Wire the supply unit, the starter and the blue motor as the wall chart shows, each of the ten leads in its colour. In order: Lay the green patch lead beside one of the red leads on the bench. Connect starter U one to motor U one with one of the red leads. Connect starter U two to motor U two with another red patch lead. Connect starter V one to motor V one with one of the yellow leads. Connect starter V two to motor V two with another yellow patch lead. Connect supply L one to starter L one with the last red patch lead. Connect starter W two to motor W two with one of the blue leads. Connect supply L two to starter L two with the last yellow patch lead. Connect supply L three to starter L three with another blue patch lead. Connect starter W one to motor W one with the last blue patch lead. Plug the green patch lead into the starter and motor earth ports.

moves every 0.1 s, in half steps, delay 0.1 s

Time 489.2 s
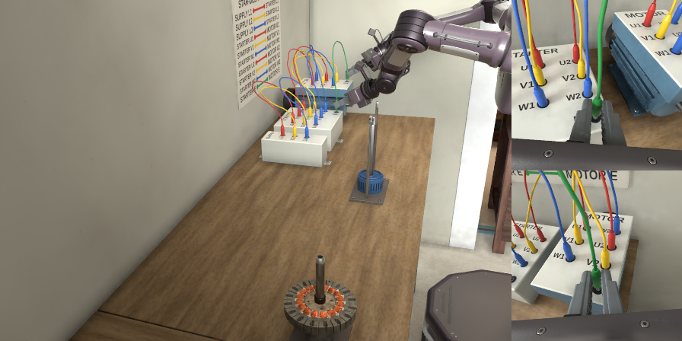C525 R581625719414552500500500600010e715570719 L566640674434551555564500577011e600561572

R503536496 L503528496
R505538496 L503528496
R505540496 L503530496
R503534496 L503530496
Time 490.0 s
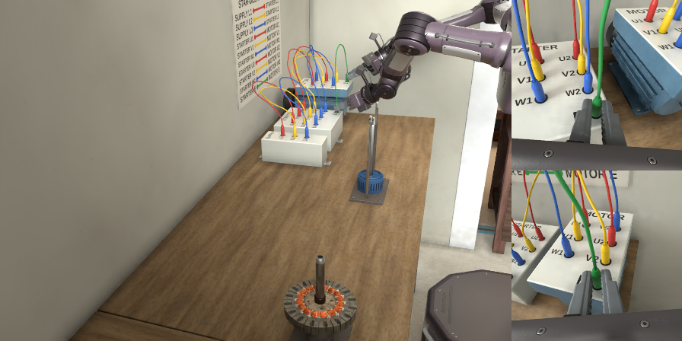C525 R582628719413548501500499600011e714571719 L565643674433549556564500577011e600562574

R503506496 L503504496
R503498496 L503498496
R503496496
hold
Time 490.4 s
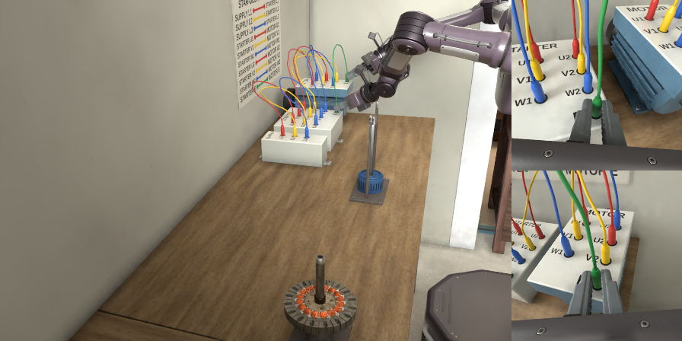C525 R581628719414551500500500600011e714571719 L565643675434551555564500577011e600562574

hold
hold
hold
R505494496
hold
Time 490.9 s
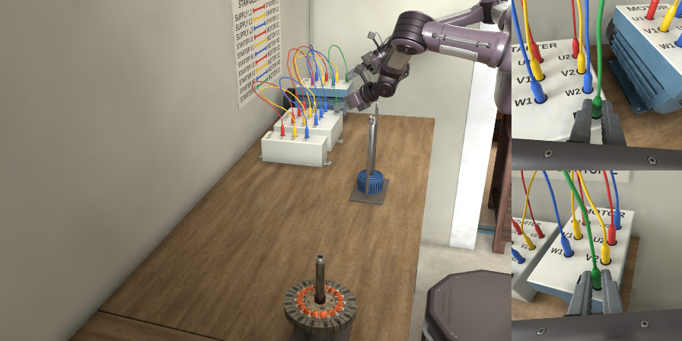C525 R581628719414552500500500600011e714571719 L565643675434552555564500577011e600561573

hold
R505494496500500500523 L503498496500500500523
R505496496
L503500496
R505498496
hold
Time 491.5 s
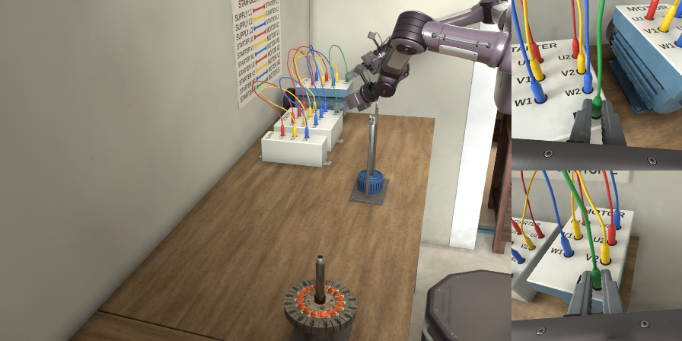C525 R581628719414552500500500600014e715571719 L565643675434551555564500577011e600561573

R504494498 L503496496
R511486499 L509486491
R524474495 L519474484
R550460489 L541456471500498500500
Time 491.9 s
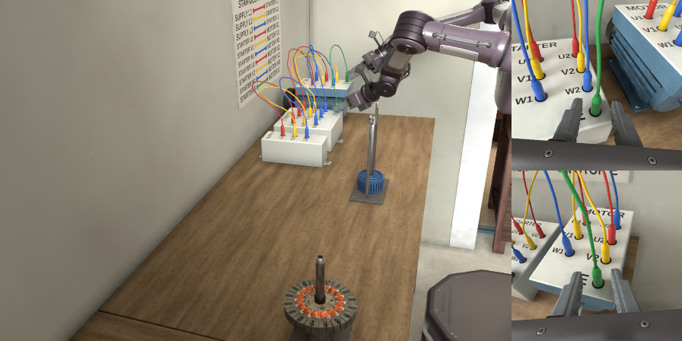C525 R583627719415552500500500600034e716571719 L566643674434552555564500577034e600561573

R576450483 L565446459498496501500
R596452473 L585446456497496499500e503476492
R604462467499500498500 L592456457497494499500
R593470468 L587466464498496501500
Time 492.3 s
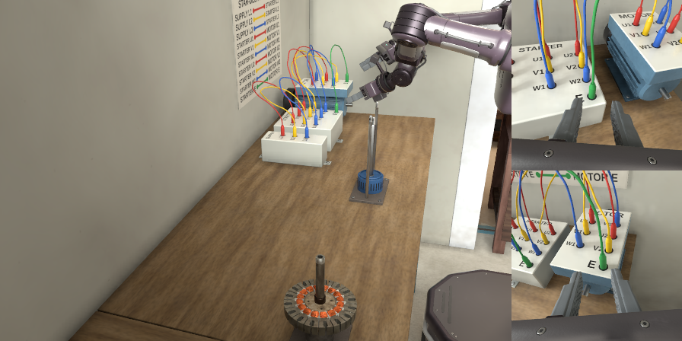C525 R598618715414552500500500600034e733578714 L579633666434553553563501578034e599555569

R574478473 L575478472500500500500
R546484480 L551490482502504499500
R524488486500498500500 L533498490503504501500
L515500495503502501500
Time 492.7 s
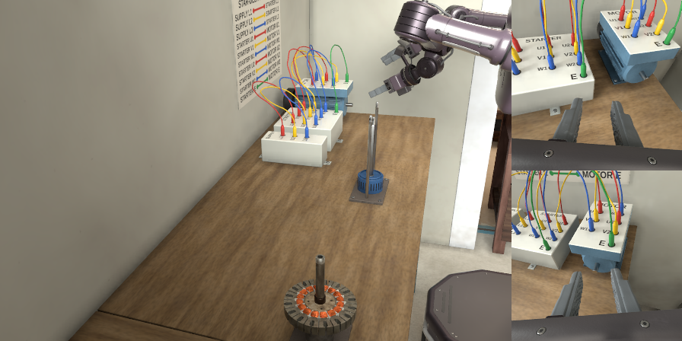C525 R614612710415552500500500600034e748585706 L595627660434553553563501578034e600555571

hold
hold
R503498496 L504498498
hold
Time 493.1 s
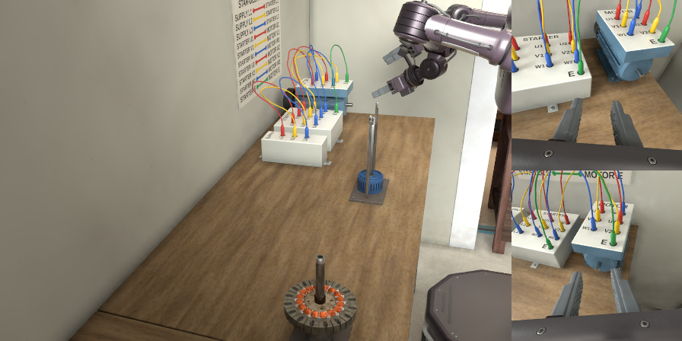C525 R615612709415552500500500600034e749585705 L597627660434552555564500577034e600555571

hold
hold
hold
hold
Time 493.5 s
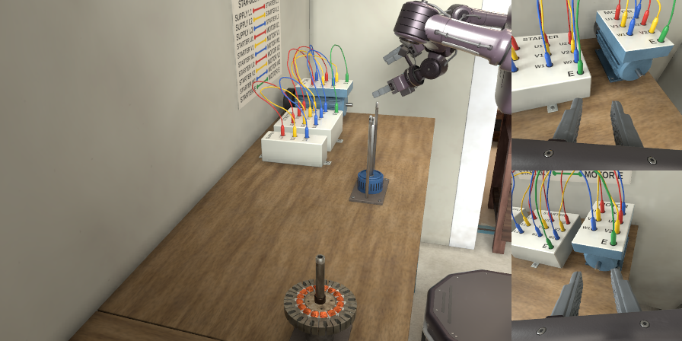C525 R615612709415552499500500600034e749585705 L597627660434552555564500577034e600555571

hold
hold
hold
hold
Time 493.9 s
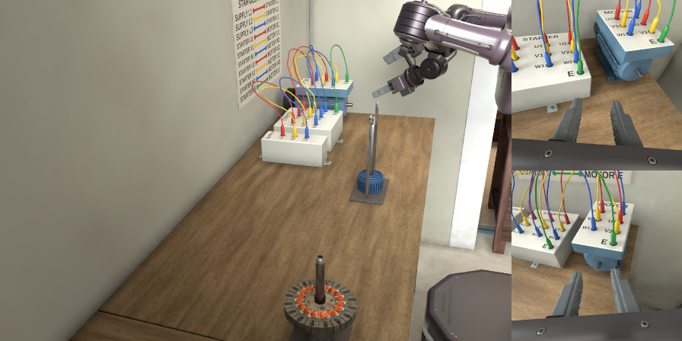C525 R615612709415552499500500600034e749585705 L597627660434552555564500577034e600555571

hold
hold
hold
hold
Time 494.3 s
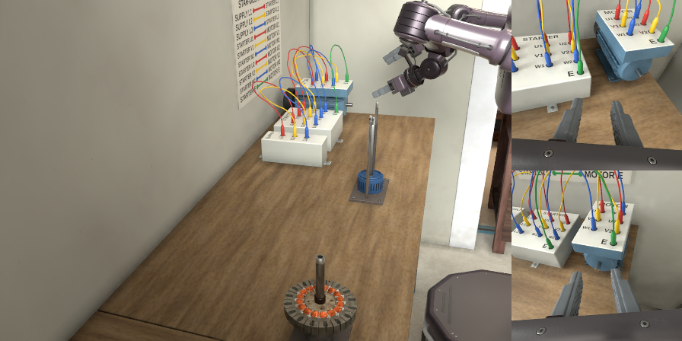C525 R615612709415552499500500600034e749585705 L597627660434552555564500577034e600555571

done
